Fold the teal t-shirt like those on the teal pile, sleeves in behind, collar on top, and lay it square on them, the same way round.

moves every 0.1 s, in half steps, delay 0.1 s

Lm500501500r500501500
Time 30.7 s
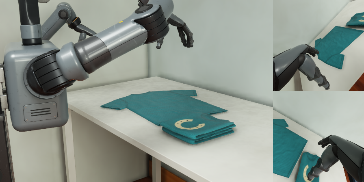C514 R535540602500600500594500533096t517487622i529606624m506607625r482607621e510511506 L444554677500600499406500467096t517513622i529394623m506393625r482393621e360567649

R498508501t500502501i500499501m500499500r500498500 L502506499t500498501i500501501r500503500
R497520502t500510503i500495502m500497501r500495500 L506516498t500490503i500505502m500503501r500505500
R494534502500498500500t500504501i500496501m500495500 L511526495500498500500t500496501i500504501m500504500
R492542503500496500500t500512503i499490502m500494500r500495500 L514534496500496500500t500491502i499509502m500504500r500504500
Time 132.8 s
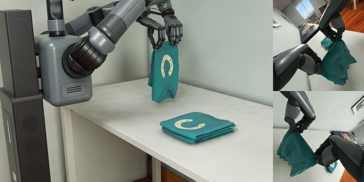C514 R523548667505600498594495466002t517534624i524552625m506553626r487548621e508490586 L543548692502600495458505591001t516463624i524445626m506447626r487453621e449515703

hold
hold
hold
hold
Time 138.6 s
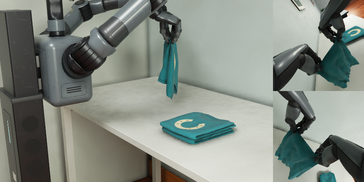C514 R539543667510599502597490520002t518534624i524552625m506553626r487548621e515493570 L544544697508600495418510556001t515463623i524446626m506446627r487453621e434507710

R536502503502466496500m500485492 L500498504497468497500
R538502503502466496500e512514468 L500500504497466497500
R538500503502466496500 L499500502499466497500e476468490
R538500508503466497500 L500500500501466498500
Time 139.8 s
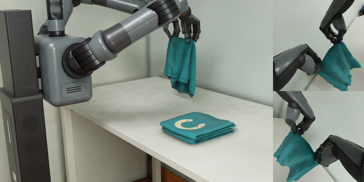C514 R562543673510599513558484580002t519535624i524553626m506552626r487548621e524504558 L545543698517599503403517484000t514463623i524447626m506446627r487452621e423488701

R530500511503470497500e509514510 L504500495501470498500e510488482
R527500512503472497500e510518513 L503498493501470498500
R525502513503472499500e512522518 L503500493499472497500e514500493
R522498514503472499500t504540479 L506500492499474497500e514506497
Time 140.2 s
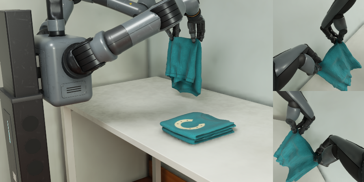C514 R568543676508598516538482591001t519535624i524553626m506552626r487548621e526508560 L545543697517598507409518463000t513463623i524447626m506446627r487452621e425485696

R522498514503474499500 L505502493501476498500e517504492
R519500512503478499500 L505500493501478498500
R517498512503480499500 L506498492501478498500
R516498509501480498500 L504500491501480498500
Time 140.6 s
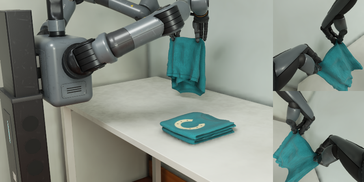C514 R573543679505598519522480596001t519535624i524553626m506552625r487548621e528513566 L547543696517598510417520448000t513463623i524447626m506445627r487452621e428485694

R515500511501482498500 L503500493500484500500
R512498512502486501500 L504500495502486501500
R509498508502488501500 L504498495502488501500
hold
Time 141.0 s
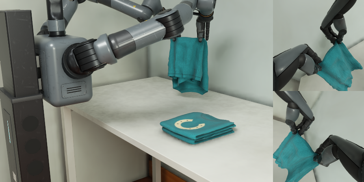C514 R576543681502598521510479597001t520535624i524554626m506552625r487548621e529517572 L548544694516598514424521438000t513463623i524447626m506445627r487452621e432484690

L499498497500498500500
hold
hold
R500500500
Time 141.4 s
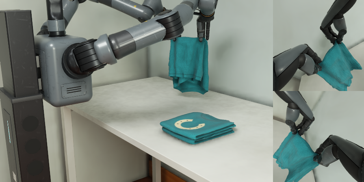C514 R576543681502598521508479597001t520535624i524554626m506552625r487548621e529517573 L548543694515598514425521437000t513463623i524447626m506445627r487452621e433484689

hold
hold
B500500499
B500500491
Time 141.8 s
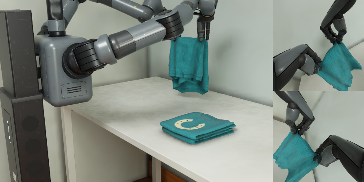C514 R576543681502598521508479597001t520535624i524554626m506552625r487548621e529517573 L548543694515598514425521437000t513463623i524447626m506445627r487452621e433484689

R500500500500498500500 B500500478
R502500496 L502500496 B500500461
R503500493500500500500 B500500447
L503498493 B500500436
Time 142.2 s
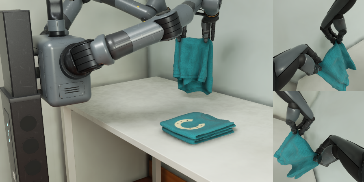C514 R582543669503598520515479597001t520535624i524554626m506552625r487548621e527518567 L555543684517598512421521443000t513463623i524447626m506445627r487452621e438484688

R502498494 L502498494 B500500431
B500500428
R498498500 B500500427
B500500429
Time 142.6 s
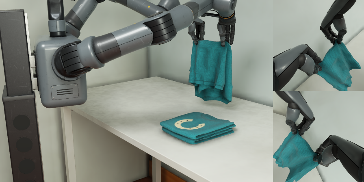C514 R594543632508598519535479591001t519535624i524554626m506552626r487548621e519518545 L570543652519598509411521460000t513463623i524447626m506445627r487452621e456484681

B500500435
B500500444
B500500457
R498498506 B500500471
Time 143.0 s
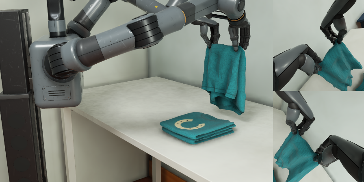C514 R597543597511598518551479583001t519535624i524554626m506552626r487548621e507518525 L578543621520598506405521478000t513463623i524447626m506445627r487452621e472484670

Rm500485492 L498500506 B500500486
R501500508 L499500508
hold
hold
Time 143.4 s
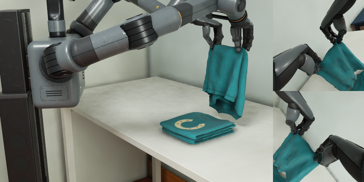C514 R597543591512598517554479581001t519535624i524553626m506552626r487548621e503518520 L579543615520598505404521481000t513463623i524447626m506445627r487452621e476484667

hold
hold
hold
hold
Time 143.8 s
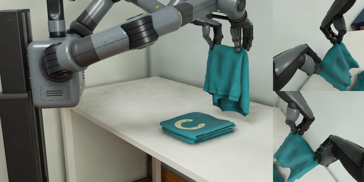C514 R597543592512598517554479581001t519535624i524553626m506552626r487548621e503518520 L579543616520598505404521481000t513463623i524447626m506445627r487452621e476484668

hold
hold
hold
hold
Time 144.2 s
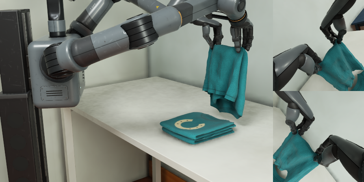C514 R597543592512598517554479581001t519535624i524553626m506552626r487548621e503518520 L579543616520598505404521481000t513463623i524447626m506445627r487452621e476484668

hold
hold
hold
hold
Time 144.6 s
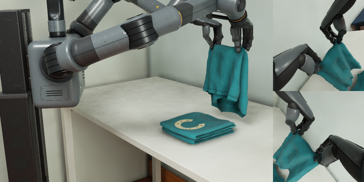C514 R597543592512598517554479581001t519535624i524553626m506552626r487548621e503518520 L579543616520598505404521481000t513463623i524447626m506445627r487452621e476484668

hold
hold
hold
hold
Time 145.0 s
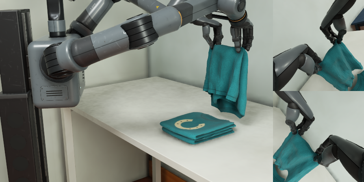C514 R597543591512598517554479581001t519535624i524553626m506552626r487548621e503518520 L579543616520598505404521481000t513463623i524447626m506445627r487452621e476484668

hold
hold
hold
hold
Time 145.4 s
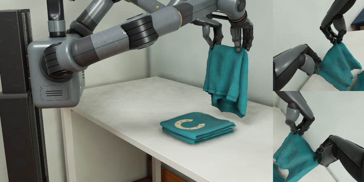C514 R597543591512598517554479581001t519535624i524553626m506552626r487548621e503518520 L579543616520598505404521481000t513463623i524447626m506445627r487452621e476484668

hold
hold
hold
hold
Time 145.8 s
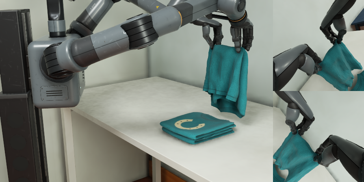C514 R597543592512598517554479581001t519535624i524553626m506552626r487548621e503518520 L579543616520598505404521481000t513463623i524447626m506445627r487452621e476484668

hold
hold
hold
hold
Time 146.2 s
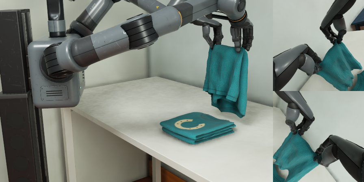C514 R597543592512598517554479581001t519535624i524553626m506552626r487548621e503518520 L579543616520598505404521481000t513463623i524447626m506445627r487452621e476484668

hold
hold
R498508502 L496508502
R496518504 L494516505
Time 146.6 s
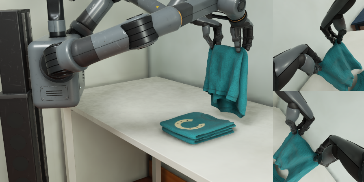C514 R597543592512598517554479581001t519535624i524553626m506552626r487548621e503518520 L579544616520598505404521481000t513463623i524447626m506445627r487452621e476484668

R492524503 L493524507
R490526503 L491526507498500500500
R490526499 L486526503
R488526497 L484526500
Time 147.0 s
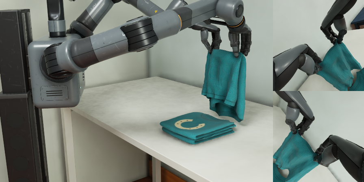C514 R596549592512598517554479581001t519535624i524553626m506552626r487548621e503519518 L577549617520598504404521481000t513463623i524447626m506445627r487452621e476484669

R481524490 L479524492
R474524484 L475522486
R468522479502500500500 L468520479502500498500e493492493
R463522475 L463522475e493490489
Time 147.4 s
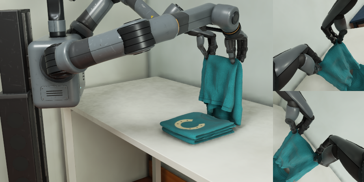C514 R591554590512598517554479581001t519535624i524553626m506552626r487548621e501521512 L572554615520598504404521481000t513463623i524447626m506445627r487452621e476485670

R463524473502500500500 L461524474500500498500e495492490
R465526473504500498500 L463526475500500498500e497496490
R465530475e470502459 L465530475500500496500e501498488
R465532473502500500500e470500463 L465532475e503498486
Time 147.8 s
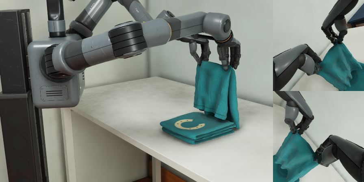C514 R583560585514597520554476581001t519535624i524554626m506552626r487548621e495522502 L565559610523597504405523481000t513463623i524447626m506445627r487452621e474483668

R467532473502500500500 L465532473502500498500
R467536473502500498500 L465534473502500498500
R467536473504500498500 L465536473500502496500
R467536473 L465538475
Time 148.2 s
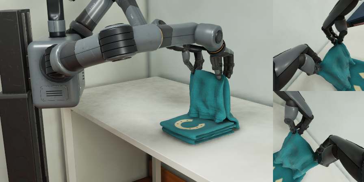C514 R576567579515597521554474580001t519535624i524554626m506552626r487548621e488522494 L557567604525597505405526481000t513463623i524447626m506445627r487452621e476483664

R467540473504500500500 L465540475500500498500
R467542475 L467540475502500496500
R467542475504500498500 L467540475502500496500e513506467
R467540475 L467540475502500496500e513506465
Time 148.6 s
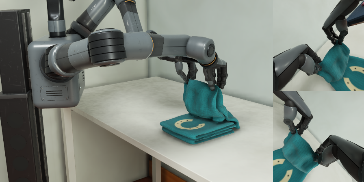C514 R569575574516596524554472580001t519535624i524554626m506552626r487548621e482525487 L550575598528596505406529482000t513463623i524447626m506445627r487452621e479484660

R469540475504500498500 L468542477500500496500e517510466
R472540477504498498500 L468542477500500496500e517514466
R472542477504500498500 L470540477502500496500
R472540479504500498500 L472540477502500496500
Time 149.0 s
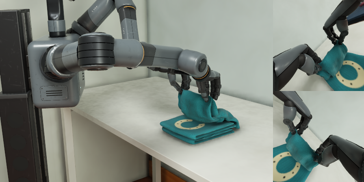C514 R562584568518595526552468579001t519535624i524554626m506552626r487548621e475526482 L543584593531595506407532481000t513463623i524447626m506445627r487452621e482486652

R472536479506500497500 L472538479501500494500
R474536480506500497500 L472536481
R474534480504500496500 L472534481500500496500
R474534480504500498500 L474534482499500494500
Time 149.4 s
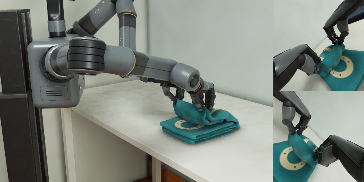C514 R557592564520593530552464577001t519535624i524554626m506552626r487548621e469528478 L538592589535594507408535482000t513463623i524447626m506445627r487452621e485490644

R476530480504500498500 L474530482e506516459
R476526482504500498500 L474526482502500496500
R476524482504500498500 L476524482502500496500
R478522484 L478524484502500496500
